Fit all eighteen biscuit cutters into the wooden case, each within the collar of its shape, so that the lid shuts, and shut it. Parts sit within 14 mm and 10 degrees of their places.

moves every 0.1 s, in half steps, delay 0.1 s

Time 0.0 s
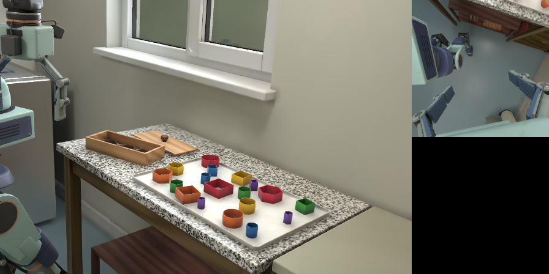C518 R411572481499600499596501472138e331475504

hold
E508503
E529509
E559519
E591529
E619538
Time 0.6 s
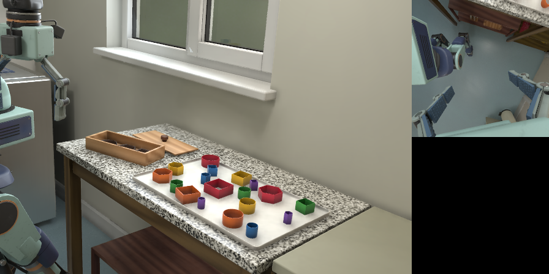C518 R411572481499600499596501472138e331475504

E640544
E650547
E650547
E640544
E618538
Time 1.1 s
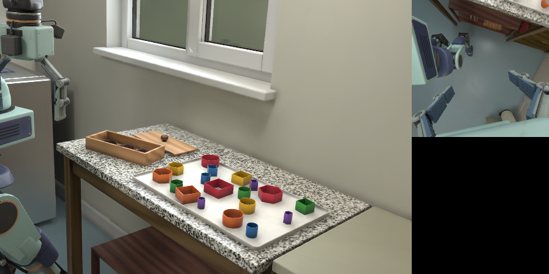C518 R411572481499600499596501472138e331475504

E589528
E554517
hold
hold
hold
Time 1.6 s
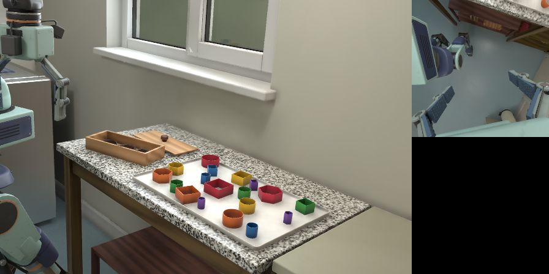C518 R411572481499600499596501472138e331475504

hold
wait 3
B500498500
B499495500
B499490500
B498486500
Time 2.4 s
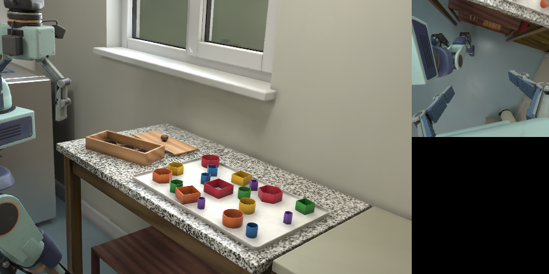C518 R412572481499600499596501472138e332475504

B498482500
B497478500
B497475500
B497472500
B496470500
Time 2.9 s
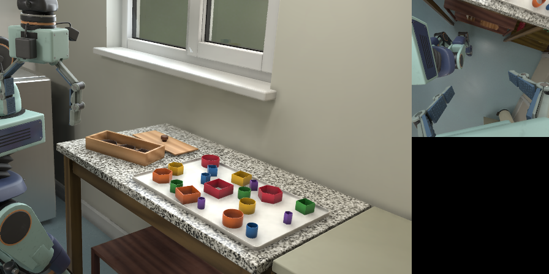C518 R422572474499600499596501472138e340475498

B496467500
B495465500
B495463500
B495463500
B496462500
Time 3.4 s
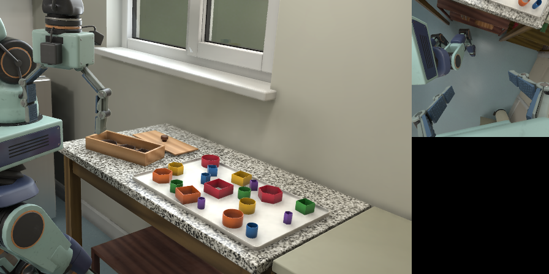C518 R437572463499600499596501472138e355475487

B496463500
B495462500
B495463501
B496465501
B496468500
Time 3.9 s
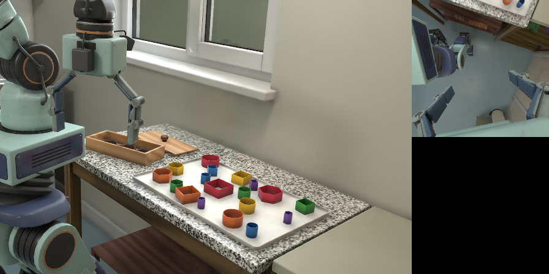C518 R454572451499600500596501472138e372475475

B496469500
B496472500
B497475500
B498479500
B498482500
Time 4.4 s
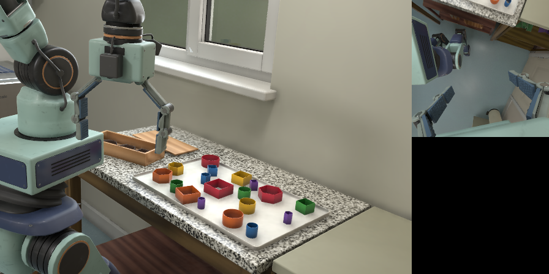C518 R466572442499600500596501472138e385475465

B498486500
B499490500
B499494500
hold
hold
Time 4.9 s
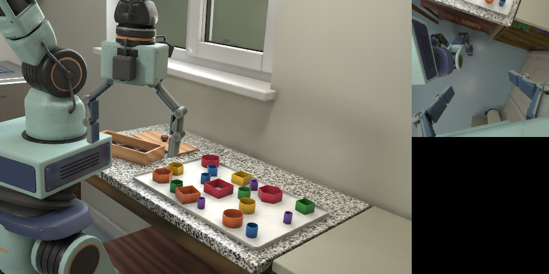C518 R471572438499600499596501472138e391475461

hold
hold
hold
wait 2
R503498503
R506496508500502503500
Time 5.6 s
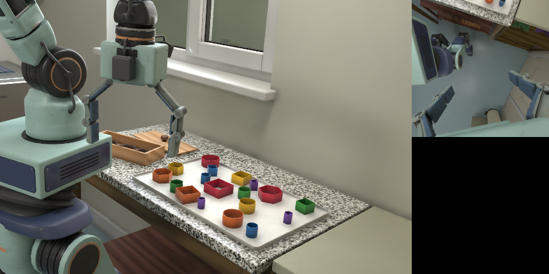C518 R471572439499600499596501472138e391475461

R510496512499502506500e529484513
R514494517499502508500e539478519
R519490523499502508500e545476523
R525488526499504508500e550474529
R527486532498506510500e555474538
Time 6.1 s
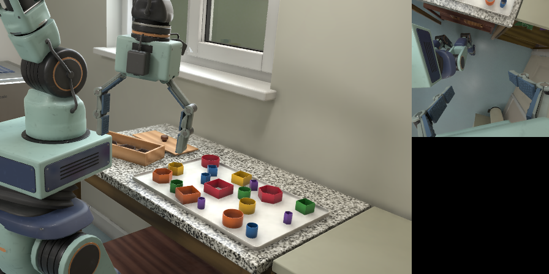C518 R475570443493600499595507470138e399471465

R532484538495506509500e558474545
R538482546494506508500e562472555
R549482556493504504500e559474568
R561484564491500495500e546480574
R562494565490496488500e529486567
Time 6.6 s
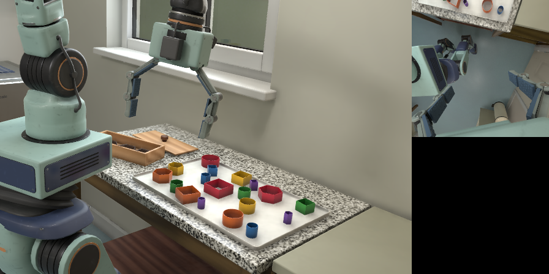C518 R486565455487599493593510465138e415464479

R555506563491492486500e521490556
R552516566493490488500e523494549
R552524569495490488500e526496544
R547534572497492490500e530498542
R540542573499492493500
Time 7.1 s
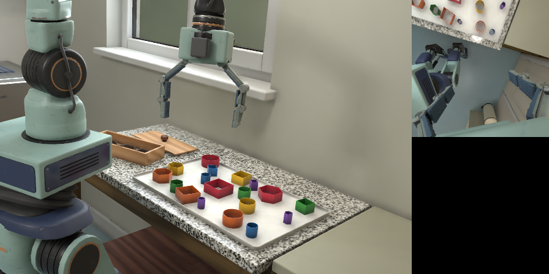C518 R503570476499599484596497472138e426461498

R533550574501492494500
R525554573503492495500e536504527
R516556572506492498500e538506518
R514558569507494499500e540508514
R508558569510494499500e539510512
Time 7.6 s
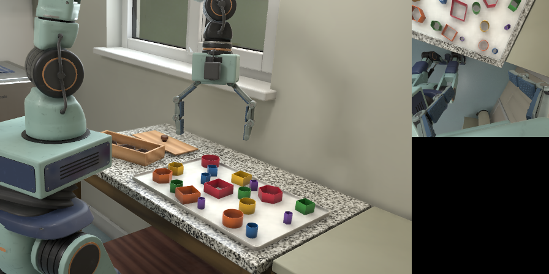C518 R509583494502599486597495478138e435462505

R501556564511496501500e536508509
R496548558511498501500e534508506
R495544554510498502500e530508501
R494538549508498501500e527508498
R492532540508498501500e522506498
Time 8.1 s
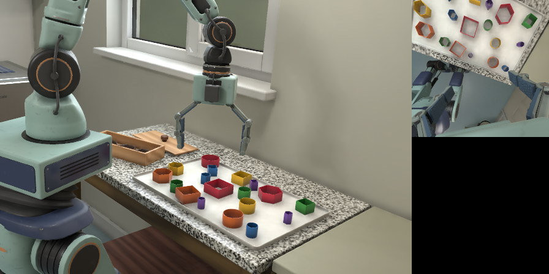C518 R509597510501600494598498481138e445465508

R491524533508498501500e517504499
R493518526507500502500e513504497
R496512517506500501500
R499506508
hold
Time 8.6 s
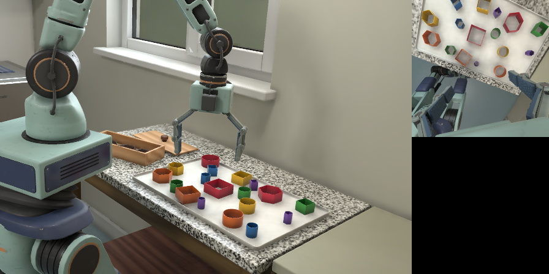C518 R507603518500600500598500482138e450467507

hold
R499522508500498500460
R496544517500494500460
R497556521498492501460
R495552519500492500500
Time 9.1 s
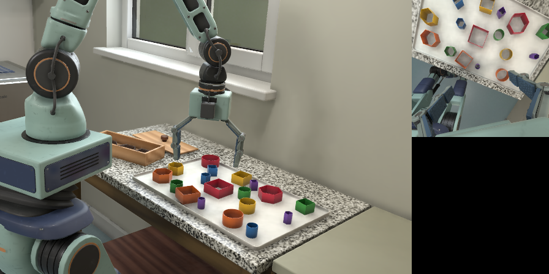C518 R507609520500600500599500484138e454468509

R497552518500492500500
R496554517500494500500
R499552514502494499460
R498546510502496499460
R499530506500498500460
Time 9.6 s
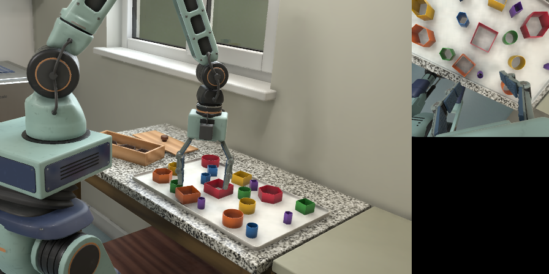C518 R506624525500600500600500491096e466475513

R501514504500498500460
R501502502500500500460
R499500498500500500471
hold
R500500500
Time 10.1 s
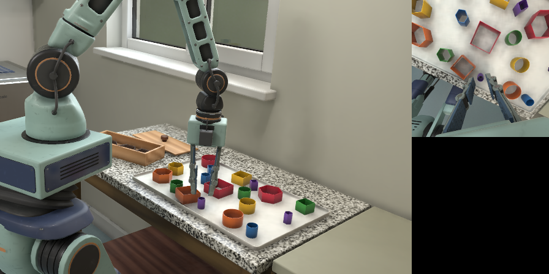C518 R506627525500600500600500492031e469477515

R500502500
R500512497
R499524496
R500528497
R499526498
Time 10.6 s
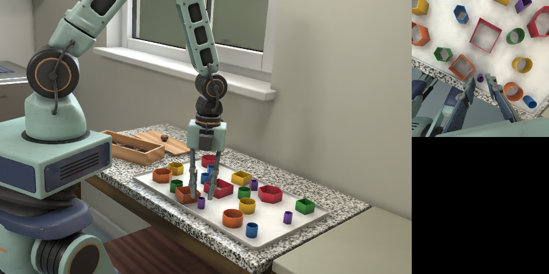C518 R506631525499600500600501492031e473480515

R500516500
hold
hold
hold
R500500500502500499485
hold
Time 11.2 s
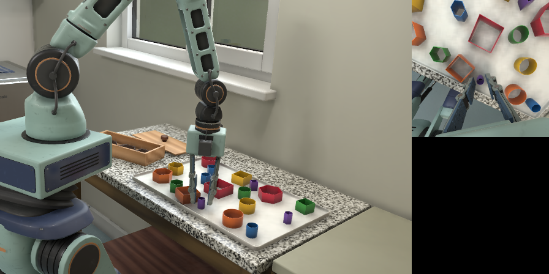C518 R506633525500600500600500492031e474481516

hold
hold
hold
R500500500500502500494
R500486500
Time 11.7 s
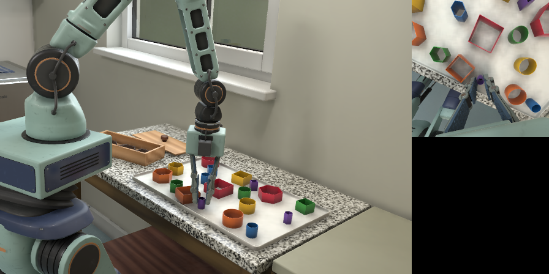C518 R506633525500600500600500492020e474481515

R500464500
R494442505500496500500
R484432518498492501500
R468440540498492501500
R449462566500492500500
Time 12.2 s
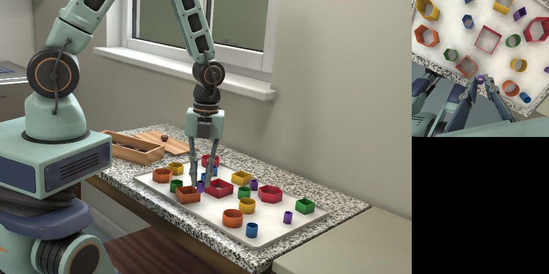C518 R504620527500600500600500494020e465474514

R436484582500490500500
R431496586498490501500
R432500588501490502500
R431500586501490502500
R431500586501490502500
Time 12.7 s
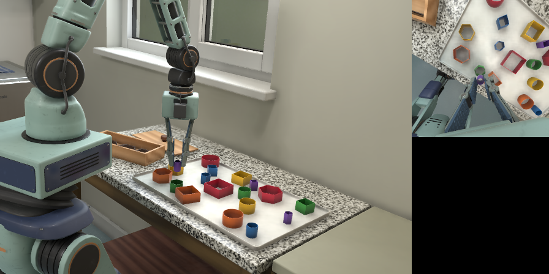C518 R487616550501600500600499503020e453470522

R432500588501492502500
R432502588501492502500
R431500586501490502500
R434500586501490502500
R434500586501490502500
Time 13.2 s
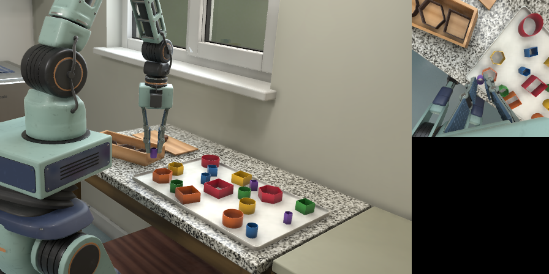C518 R466616576500600500599500513020e444472536

R431500586500490500500
R432500588502492499500
R432500588501492502500
R434500586501490502500
R434500586501490502500
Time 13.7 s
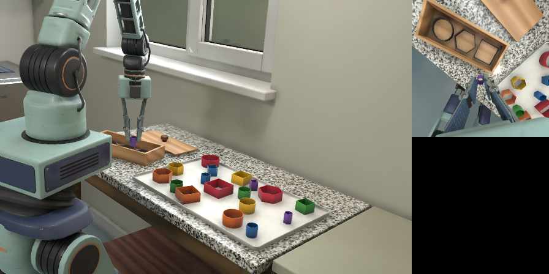C518 R450617598500600499598500520020e439475546

R430500587503490500500
R433500585503492500500
R434500586501492502500
R437504584500492500500
R442510574502492499500
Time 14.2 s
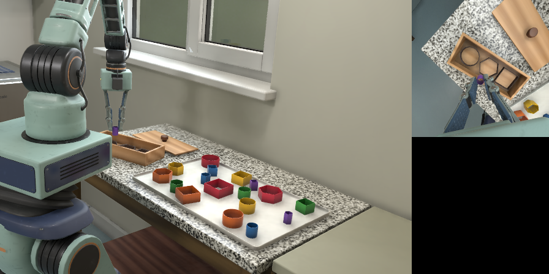C518 R431617622500600499596500529020e432483559

R458516556503494500500
R477520535
R493518516
R498512507
R500506503
